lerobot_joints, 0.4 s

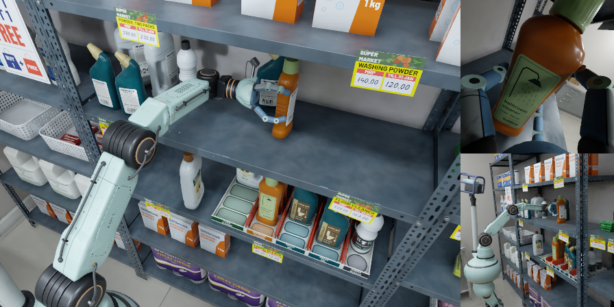R joints 6 38 56 89 -81 10, 630 -313 514, 5 -100 0, -100 -5 -2, 93, tips 0 -56 148, 45 29 147, -46 30 146. Torso joints 313. Base. Camera -178 -495 1071, 66 30 -69, 41 -91 0
{"j1.pos": 5.9, "j2.pos": 38.4, "j3.pos": 55.6, "j4.pos": 89.0, "j5.pos": -81.4, "j6.pos": 10.3, "grip.pos": 66, "thumb_x.pos": 0.0, "thumb_y.pos": -55.8, "thumb_z.pos": 147.6, "index_x.pos": 44.8, "index_y.pos": 29.4, "index_z.pos": 146.7, "middle_x.pos": -45.5, "middle_y.pos": 29.7, "middle_z.pos": 146.5, "t1.pos": 313.2, "forward.pos": 0.0, "left.pos": 0.0, "turn_left.pos": 0.0}

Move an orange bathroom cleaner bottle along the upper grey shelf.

{"j1.pos": 5.8, "j2.pos": 38.2, "j3.pos": 54.5, "j4.pos": 89.2, "j5.pos": -81.4, "j6.pos": 8.9, "grip.pos": 55, "thumb_x.pos": 0.0, "thumb_y.pos": -27.8, "thumb_z.pos": 143.9, "index_x.pos": 33.3, "index_y.pos": 13.3, "index_z.pos": 145.0, "middle_x.pos": -35.6, "middle_y.pos": 15.4, "middle_z.pos": 144.9, "t1.pos": 313.3, "forward.pos": 0.0, "left.pos": -0.1, "turn_left.pos": 0.0}
